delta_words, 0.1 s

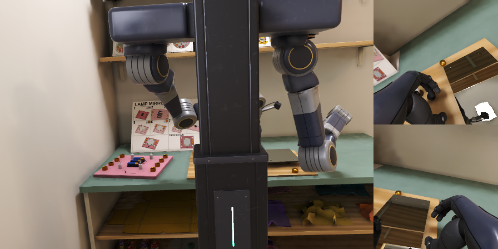R 483 382 1221, -42 88 24, 26 -14 95, 40, tips 15 19 124, 24 74 125, 6 74 125, -10 41 66, -22 39 60. L 289 373 1248, 9 99 -13, 8 -14 -99, 40, tips 15 -19 125, 24 -74 125, 7 -74 125, -10 -40 66, -22 -39 59. Base. Camera 460, -1 20 98, 100 6 0

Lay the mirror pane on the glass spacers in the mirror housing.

R right 0 open 1t500500500i500500500m500500500r500500500l500500500 L right 14 down 7 away 1 cw 1 open 1t500500500i500500500m500500500r500500500l500500500 B500500500
